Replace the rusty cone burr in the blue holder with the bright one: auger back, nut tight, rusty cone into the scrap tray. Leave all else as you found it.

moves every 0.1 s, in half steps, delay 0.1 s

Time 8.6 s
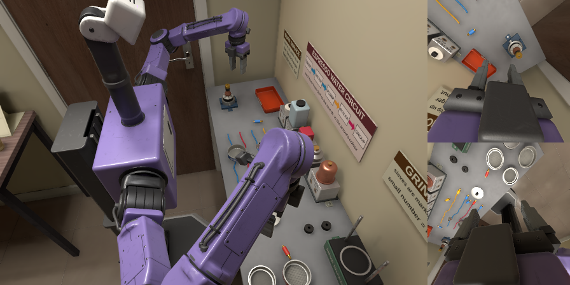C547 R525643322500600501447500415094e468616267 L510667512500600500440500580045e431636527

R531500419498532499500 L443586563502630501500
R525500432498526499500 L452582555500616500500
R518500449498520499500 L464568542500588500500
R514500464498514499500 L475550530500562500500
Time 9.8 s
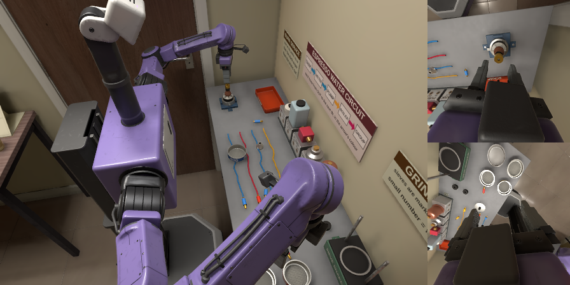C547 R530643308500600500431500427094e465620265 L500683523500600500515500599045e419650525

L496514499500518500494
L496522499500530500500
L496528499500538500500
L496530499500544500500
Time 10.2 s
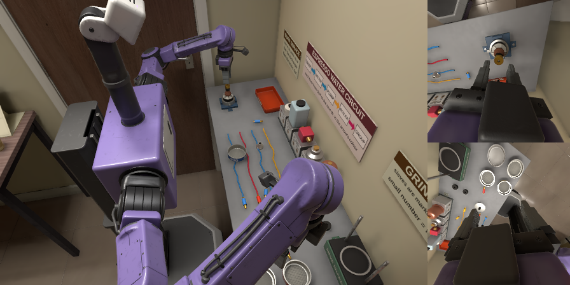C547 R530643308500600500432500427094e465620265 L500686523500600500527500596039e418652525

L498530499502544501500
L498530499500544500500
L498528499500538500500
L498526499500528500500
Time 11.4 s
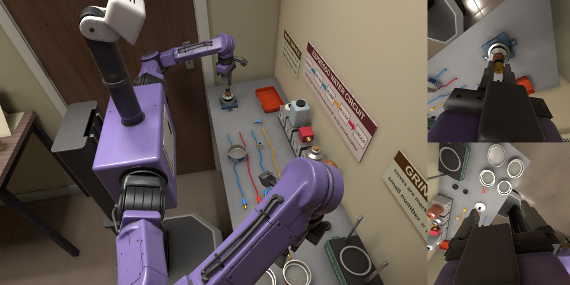C547 R530643308500600500432500427094e465620265 L500694523500600500554500584023e417655524

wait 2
L499500498500454500500
L499500498500406500500
L499500498500366500500
L499500498500348500500
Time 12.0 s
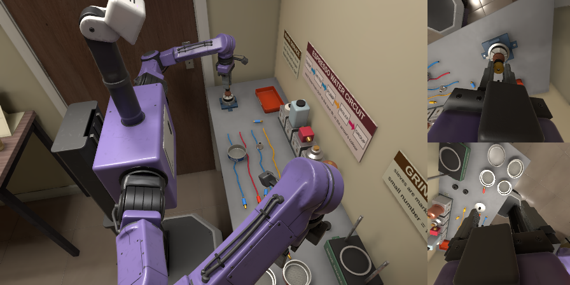C547 R530643308500600500432500427094e466620265 L500693523500600500522500598023e417654524

L499500498500344500500
L499500498500342500500
L498500499500340500500
L498500499498340499500
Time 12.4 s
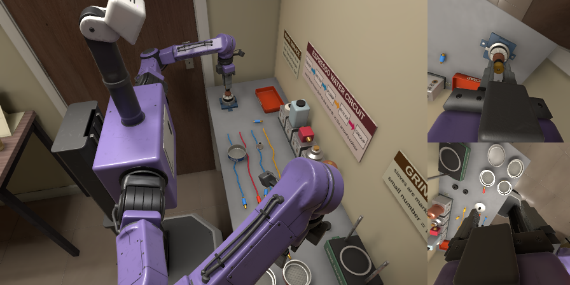C547 R530643308500600500432500427094e466620265 L500693523500600500443500582023e417651525

L498500499498340499500
L498500499500340500500e500500500
L498500499500340500500
L498500499500340500500
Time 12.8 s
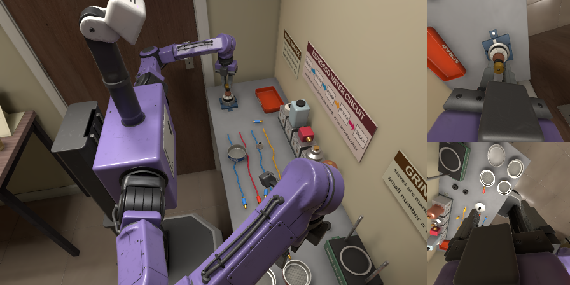C547 R530643308500600500432500427094e465620265 L500693523500600500401500513023e417650525

L498500499501340498500
L498500499501340498500
L498498499501340498500
L498498499500340500500
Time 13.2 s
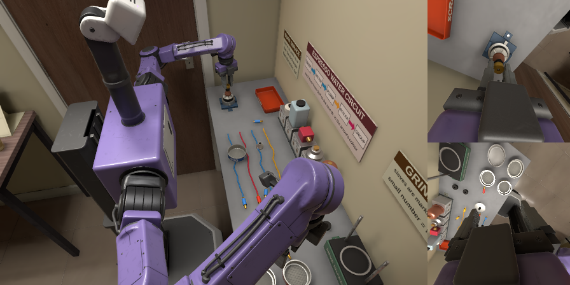C547 R530643308500600500432500427094e465620265 L500693523500600500418500443023e416649525

L498498499500340500500
L498498499500340500500
L498498499500340500500
L498498499500340500500
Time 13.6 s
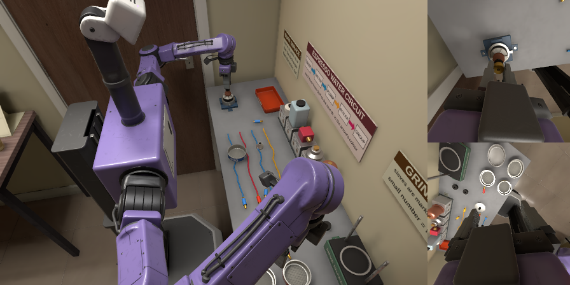C547 R530643308500600500432500427094e465620265 L500693523500600500498500400023e416648525

L498498499500340500500
L498498499500340500500
L498498499500340500500
L499498498500340500500
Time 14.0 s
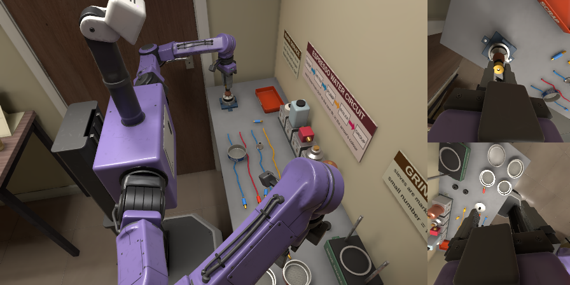C547 R530643308500600500432500427094e465620265 L500693523500600500573500431023e416647525

L499498498500340500500
L499498498500344500500
L499498498500364500500
L499498498500390500500
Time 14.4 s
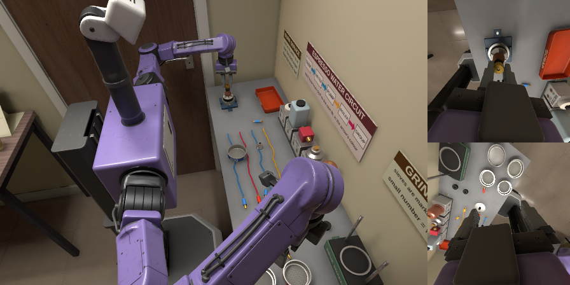C547 R530643308500600500432500427094e466620265 L500693524500600500600500506023e416646525

L499498498500428500500
hold
hold
hold
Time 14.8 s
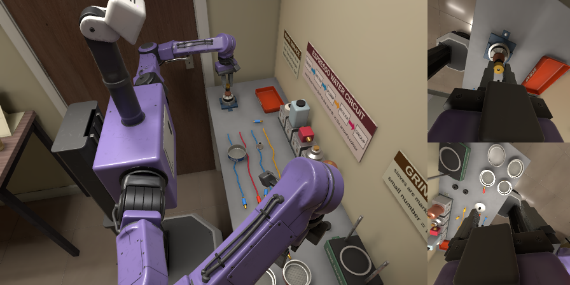C547 R530643308500600500432500427094e465620265 L500693523500600500594500535023e416645525

hold
hold
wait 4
L499498498500518500510
L499498498500540500500
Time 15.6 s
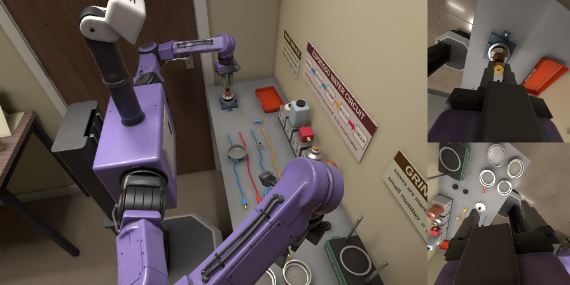C547 R530643308500600500432500427094e465620265 L500693523500600500594500535025e416645525

L499498498501578498500
L500500500501614498500
L500500500500638500500
L499502502500652500500
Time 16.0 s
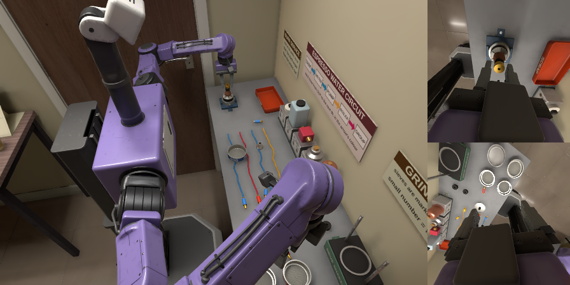C547 R530643308500600500432500427094e465620265 L499693523500600500599500486033e416646525

L500500500500656500500
L500500500500658500500
L500500500500658500500
L500500500500658500500
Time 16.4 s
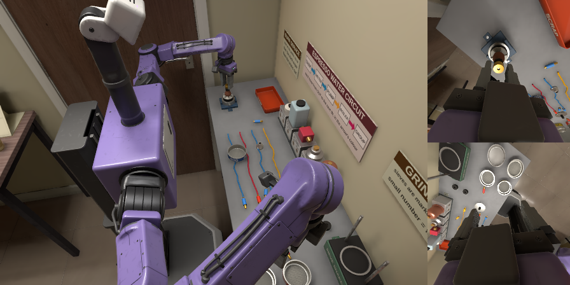C547 R530643308500600500432500427094e465620265 L499693523500600500557500418033e416647525

L500500500500658500500
L500500500502658501500
L500500500502658501500
L500500500502658501500
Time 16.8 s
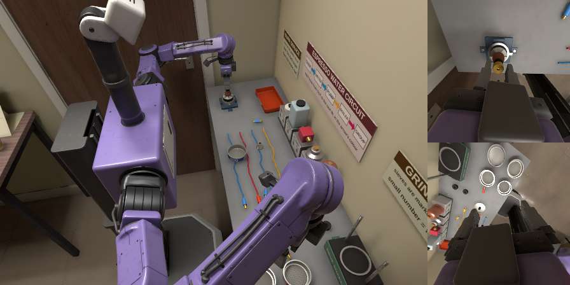C547 R530643308500600500432500427094e465620265 L499693523500600500477500403033e416648525

L500500500500658500500
L500500500500658500500
L500500500500658500500
L500500500500658500500
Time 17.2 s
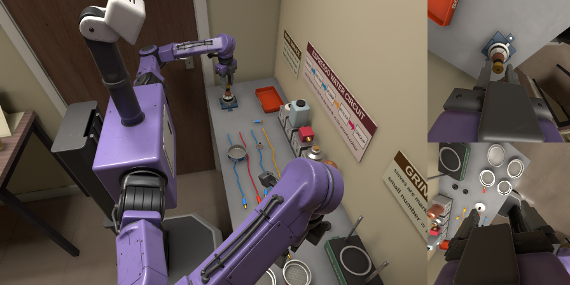C547 R530643308500600500432500427094e465620265 L500693523500600500412500452033e416649525

L500500500500658500500
L500500500500658500500
L500500500500658500500
L500500500500660500500
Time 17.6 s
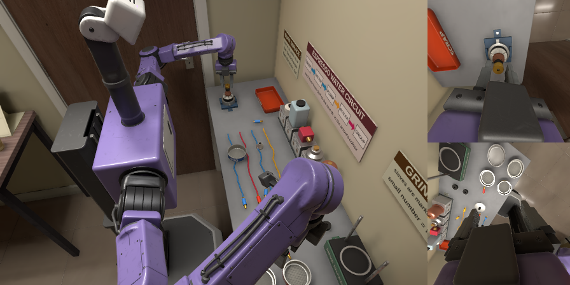C547 R530643308500600500432500427094e465620265 L500693523500600500403500523033e416649525

L500500500500660500500e501518498
L500500500500658500500
L500500500500658500500
L500500500500658500500
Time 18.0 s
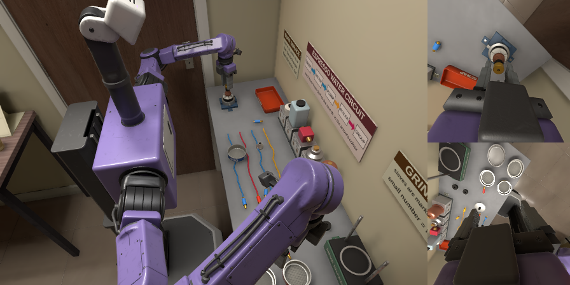C547 R530643308500600500432500427094e465620265 L500693523500600500461500592033e417652525

L500500500500658500500
L500502500500652500500
L500500500500618500500
L500500500500576500484
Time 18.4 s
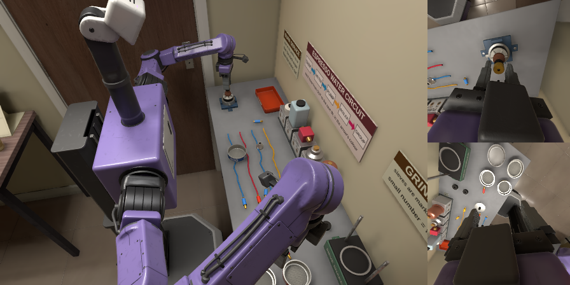C547 R530643308500600500432500427094e465620265 L500694523500600500532500595033e417653524

L500500500500536500500
L500500500500502500500
L499500498498454499500
L499500498498406499500
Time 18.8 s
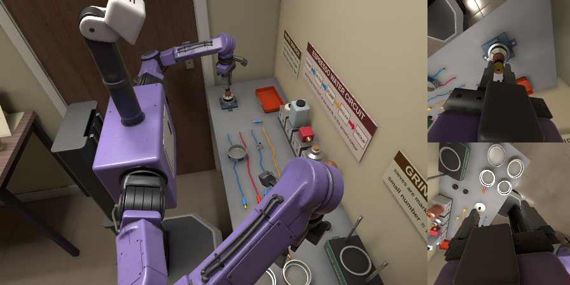C547 R530643308500600500432500427094e465620265 L500693524500600500550500586024e417654524

L499500498498368499492
L499500498500350500500
L499500498500342500500
L501500498500340500500
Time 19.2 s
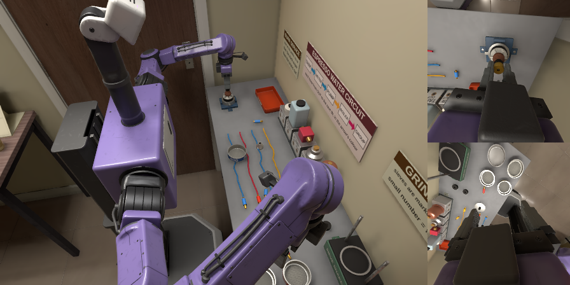C547 R530643308500600500432500427094e465620265 L500693523500600500478500598024e417652525

L501500498500340500500
L500500500500340500500
L498500499500340500500
L498500499500342500500
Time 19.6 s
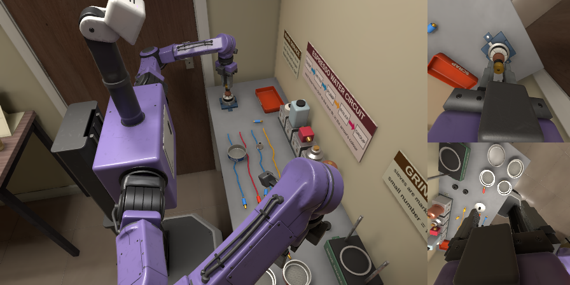C547 R530643308500600500432500427094e465620265 L500693523500600500413500549024e417650525

L498500499500342500500
L498500499500342500500
L498500499500342500500
L498500499500342500500
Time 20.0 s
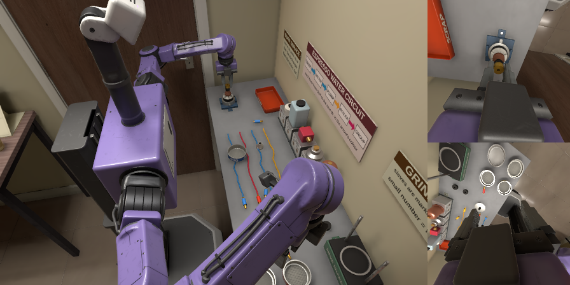C547 R530643308500600500432500427094e465620265 L500693523500600500402500478024e416649525

L498500499500342500500
L498500499500340500500
L498500499500340500500
L498500499500340500500
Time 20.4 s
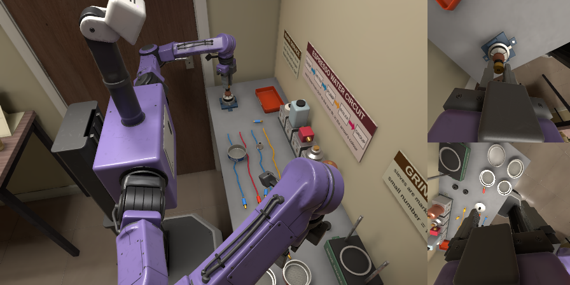C547 R530643308500600500432500427094e465620265 L500693523500600500461500408024e416647525

L498500499500342500500
L498500499500342500500
L498500499500342500500
L498498499500342500500
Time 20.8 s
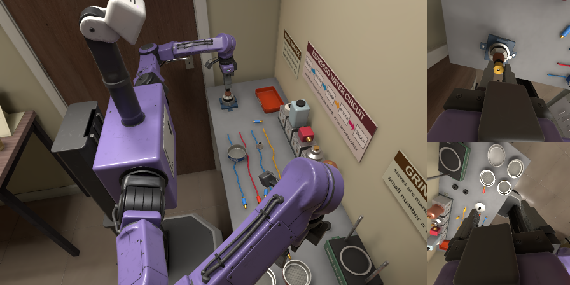C547 R530643308500600500432500427094e465620265 L500693523500600500532500405024e416646525

L499498498500342500500
L499498498500342500500
L499498498500342500500
L499498498500346500500
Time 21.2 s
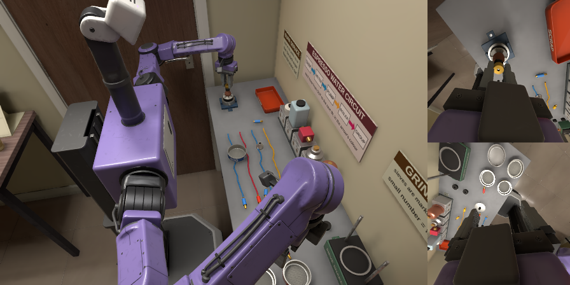C547 R530643308500600500432500427094e466620265 L500693524500600500592500461024e416646525

L499498498500368500500
L499498498500398500500
L499498498500436500500
hold
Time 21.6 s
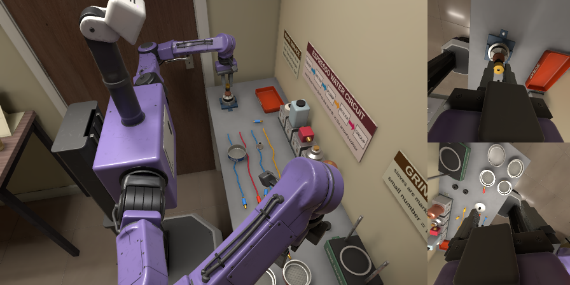C547 R530643308500600500432500427094e466620265 L500693524500600500595500531024e416645525

hold
hold
hold
hold
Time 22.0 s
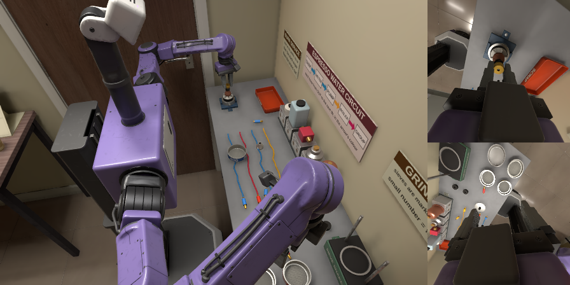C547 R530643308500600500432500427094e465620265 L500693524500600500593500536024e416645525

L499500498500518500510
L499500498500540500509
L499500498500580500500
L500500500500614500500
L499500502500640500500
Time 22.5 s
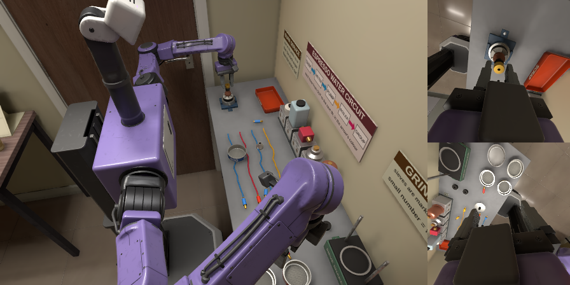C547 R530643308500600500432500427094e465620265 L500693523500600500598500521033e416645525

L499500502500652500500
L500500500500656500500
L500500500500658500500
L500498500500658500500
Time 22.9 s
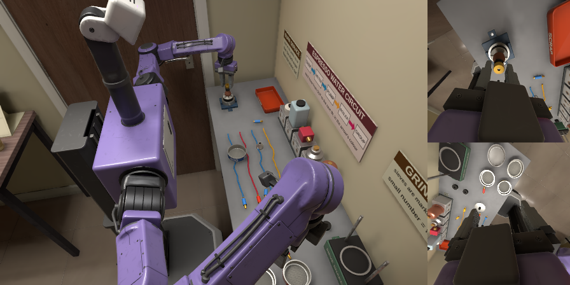C547 R530643308500600500432500427094e465620265 L499693523500600500585500448033e416646525

L500500500500658500500
L500500500500658500500
L500500500502658501500
L500500500502658501500
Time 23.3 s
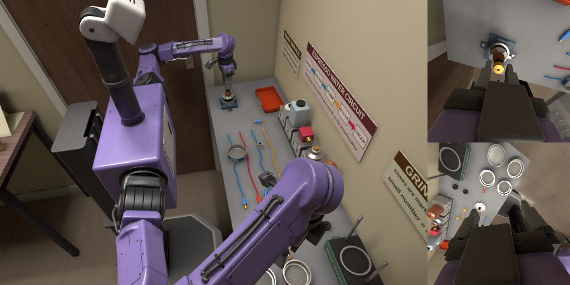C547 R530643308500600500432500427094e465620265 L500693523500600500508500400033e416647525

L500500500500658500500e502514499
L500500500500658500500
L500500500500658500500
L500500500500658500500
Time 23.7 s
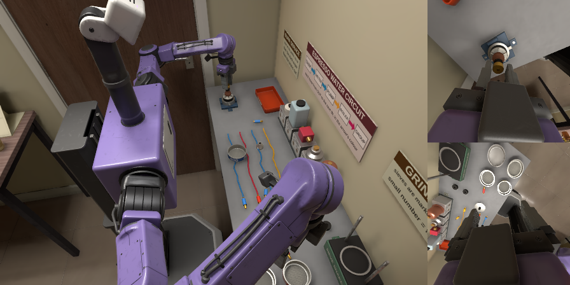C547 R530643308500600500432500427094e466620265 L500693523500600500431500427033e416648525

L500500500500658500500
L500500500500658500500
L500500500500658500500
L500502500500658500500
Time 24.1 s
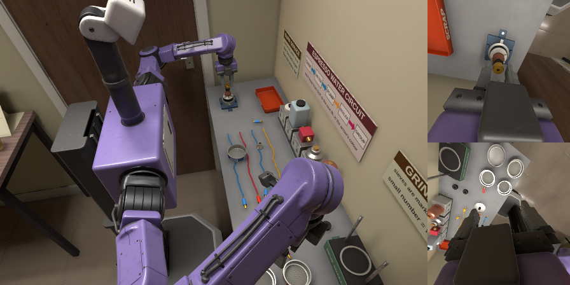C547 R530643308500600500432500427094e466620265 L500693523500600500400500502033e416650525

L500500500500660500500
L500500500500660500500
L500500500501658498500
L500500500500658500500
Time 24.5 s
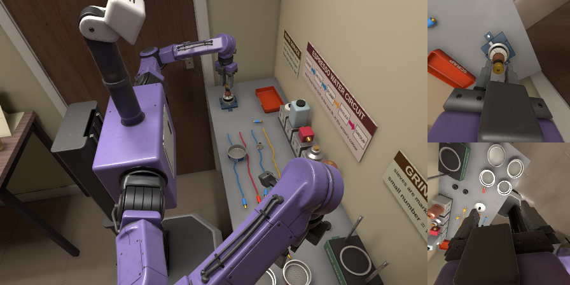C547 R530643308500600500432500427094e465620265 L500693523500600500435500576033e417651525

L500500500500658500500
L500500500500658500500e505520497
L500500500500652500500
L500500500500618500500
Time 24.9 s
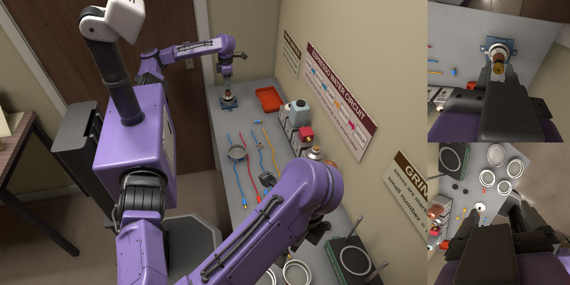C547 R530643308500600500432500427094e465620265 L500693523500600500513500599033e417653524

L501500498500576500484
L500500500500536500500
L500500500500502500500
L499500498498454499500
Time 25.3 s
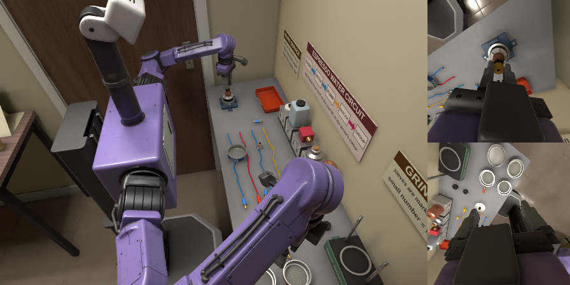C547 R530643308500600500432500427094e466620265 L500693523500600500551500586023e417655524

L499500498498406499500
L499500498498368499493
L499500498500350500500
L499500498500344500500
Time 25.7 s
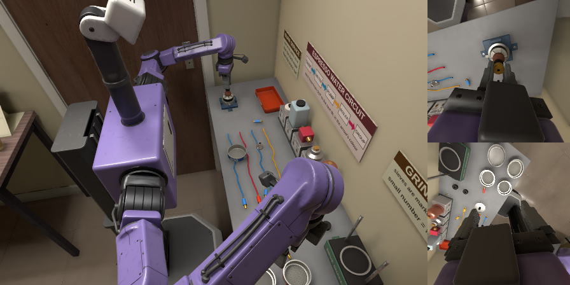C547 R530643308500600500432500427094e466620265 L500693523500600500509500600023e417653524

L499500498500342500500
L499500498500340500500
L498500499500340500500
L498500499498340499500
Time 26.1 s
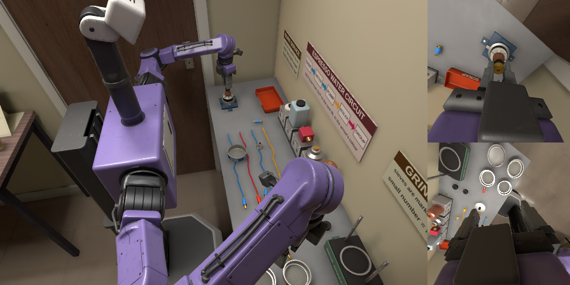C547 R530643308500600500432500427094e465620265 L500693523500600500432500574023e416651525

L498500499498342499500
L498500499498342499500
L498500499500340500500
L498500499500340500500
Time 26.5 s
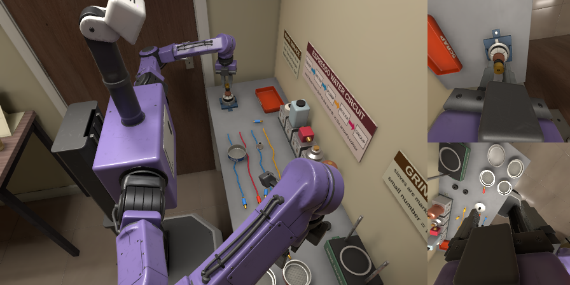C547 R530643308500600500432500427094e465620265 L500693523500600500400500510023e416649525

L498500499500340500500
L498500499500342500500
L498500499500342500500
L498500499500340500500
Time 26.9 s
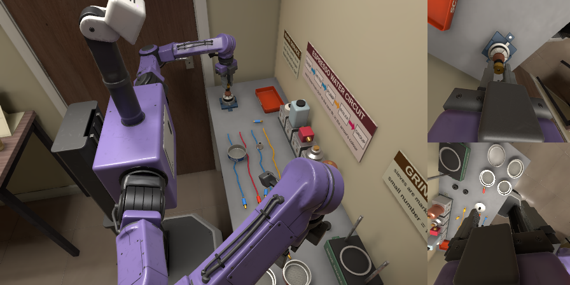C547 R530643308500600500432500427094e465620265 L500693523500600500426500432023e416648525

L498500499500340500500
L498498499500340500500
L498498499500342500500
L498498499500342500500
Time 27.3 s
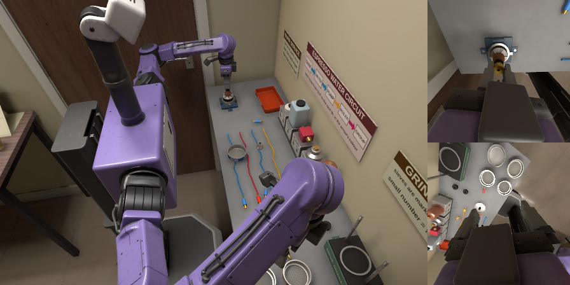C547 R530643308500600500432500427094e466620265 L500693523500600500501500400023e416647525

L498498499500342500500
L498498499500340500500
L499498498500340500500
L499498498500340500500
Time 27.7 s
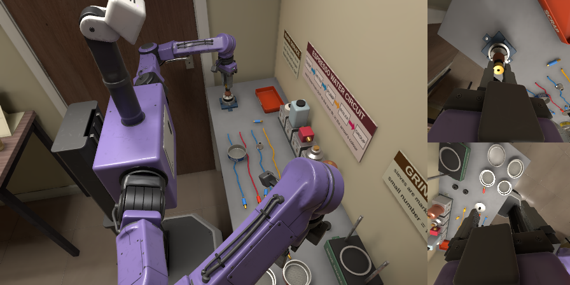C547 R530643308500600500432500427094e466620265 L500693524500600500582500442023e416645525

L499498498500346500500
L499498498500368500500
L499498498500398500500
L499498498500436500500
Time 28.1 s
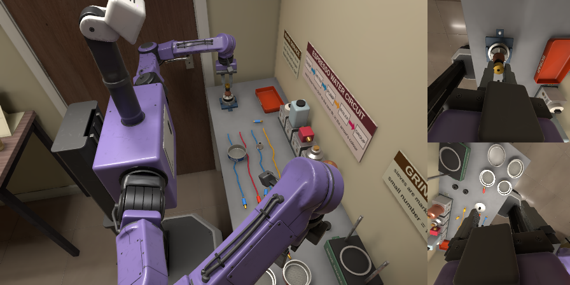C547 R530643308500600500432500427094e466620265 L500693524500600500599500516023e416645525

L499498498500466500500
hold
hold
hold
